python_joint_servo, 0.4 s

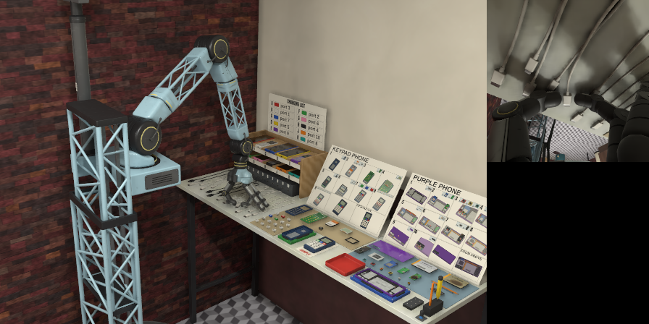R joints -17 52 -8 117 4 19 63, 569 59 5, -12 -11 -99, 56 -83 3, 20, tips 0 -23 158, 30 125 157, 0 21 160, -30 124 158. Torso joints 654. Camera -784 -1840 1063, 55 76 -34, 81 -58 1
arm.servo_j([-0.290, 0.904, -0.145, 2.046, 0.074, 0.338, 1.094])
arm.gripper.move(0.020)
arm.move_thumb(0.000, -0.023, 0.158)
arm.move_index(0.030, 0.125, 0.157)
arm.move_middle(0.000, 0.021, 0.160)
arm.move_ring(-0.030, 0.124, 0.158)
torso.move(0.654)

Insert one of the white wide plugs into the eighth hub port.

arm.servo_j([-0.291, 0.913, -0.144, 2.036, 0.075, 0.341, 1.095])
arm.gripper.move(0.012)
arm.move_thumb(0.000, -0.018, 0.157)
arm.move_middle(0.000, 0.016, 0.160)
arm.move_ring(-0.030, 0.125, 0.157)
